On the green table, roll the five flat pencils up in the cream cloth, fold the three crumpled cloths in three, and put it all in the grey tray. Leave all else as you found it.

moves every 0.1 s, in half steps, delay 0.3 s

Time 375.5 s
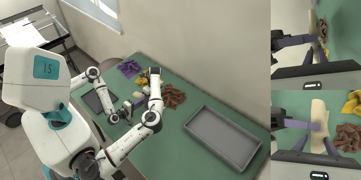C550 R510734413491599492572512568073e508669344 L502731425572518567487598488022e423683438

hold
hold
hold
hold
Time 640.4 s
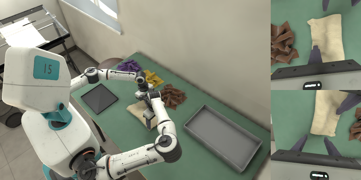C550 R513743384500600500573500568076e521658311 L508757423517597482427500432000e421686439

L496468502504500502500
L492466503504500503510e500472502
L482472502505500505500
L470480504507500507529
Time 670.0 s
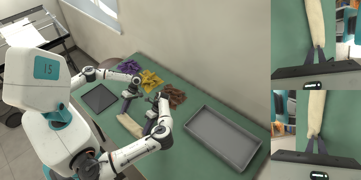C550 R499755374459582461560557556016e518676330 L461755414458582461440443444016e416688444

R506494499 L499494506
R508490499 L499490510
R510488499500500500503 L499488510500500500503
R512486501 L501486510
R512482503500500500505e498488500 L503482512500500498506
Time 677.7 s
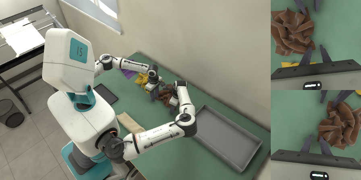C550 R548757417493600506553498585035e544670340 L519757443506600493434499424037e442681462

R510500517 L507500509
R508500515 L507500507
R507500511 L505502505
R505500507 L504502503
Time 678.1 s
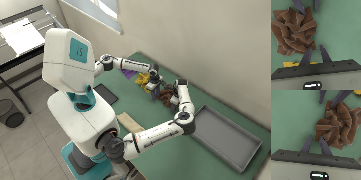C550 R549757420494600506553498585035e543671343 L521757444506600494435499424037e443681461

R502502504
R502504502 L500504502
R502504500 L500506500
R500504500 L500506500
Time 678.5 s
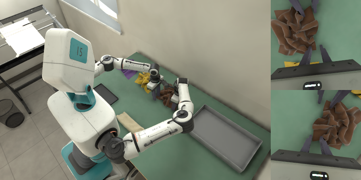C550 R551757422493600506553498585035e542672346 L522757445506600494435499424036e444681461

R500504500 L500506502
R500504500 L500504502
hold
hold
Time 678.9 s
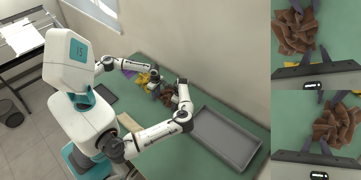C550 R551758422494600506553498585035e542673346 L522758445506600494435500424036e444682461

L496504498
L491504495
L485504492
L478504486498500502500
L476504487
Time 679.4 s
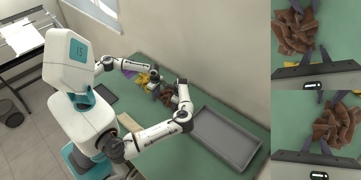C550 R551758422494600507553498585035e542673346 L522758445507600494435500424037e444682461

L478504486
L480504488
L485502492
L491500495
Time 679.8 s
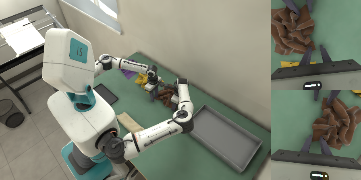C550 R551758422494600507553498585035e542673346 L518758443507600494435500424037e441681463

L496498497
L498494498e502488500
Re498494502 L502492502e502488500
R500502500 L507494505
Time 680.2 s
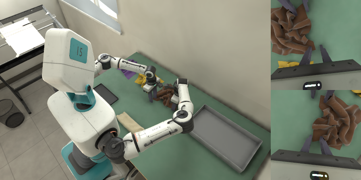C550 R551758422494600507553498585035e542673346 L516758441506600494435500424037e439681465

L511498509
L515502510
L516502512
L509504507
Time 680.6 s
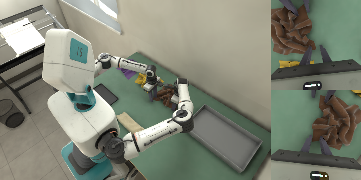C550 R551758422494600507553498585035e542672346 L516756442506600494435499424037e440680464

L502506502
L500506500
L500506502
L500506502
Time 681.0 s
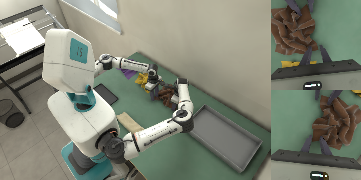C550 R551758422494600507553498585035e542672346 L519757444506600493435499424037e442681463

L500504500
hold
hold
R500502502500500500497 L502504502500500500496
R502502504 L502504504
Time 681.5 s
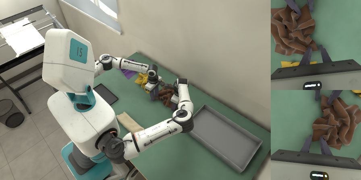C550 R551758422494600507553498585035e542672346 L519758444506600494435499424036e442681463

R503502506500500500495 L502504504500500500495
R502502504500500500495 L503504506
R502502504500500500495 L502504504500500500495
R502502504500500500495 L504504503
R503502506500500500495 L502504504498500502495
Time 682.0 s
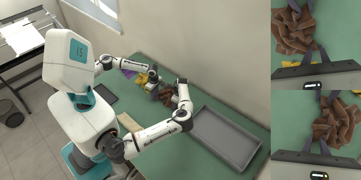C550 R552758423494600507553497585027e542672347 L519758445506600494435500424031e442681463

R503502506500500500495 L505504505
R503502506 L502504504500500500495
R502502504500500500495 L503504506
R503502506 L502504504500500500496
